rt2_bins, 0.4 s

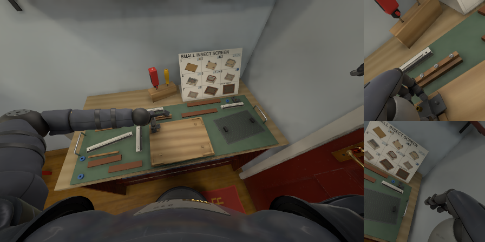R 339 -445 1279, 0 0 -100, 100 0 0, 96, tips 15 -12 123, 21 106 124, 4 106 125, -13 107 122, -28 104 102. L 504 155 867, -7 -7 -99, -98 -19 9, 14, tips 16 -28 124, 15 -68 125, 6 -45 63, -10 -43 56, -22 -42 51. Base. Head 0 55. Camera 122 0 1456, 57 0 -82, 0 -100 0

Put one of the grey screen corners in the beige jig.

0 128 128 128 128 128 128 0 128 128 128 128 128 128 128 128 128 128 128 128 128 128 128 126 126 125 147 115 128 255 128 128 128 128 128 128 128 128 128 128 128 128 128 128 128 128 128 128 128 128
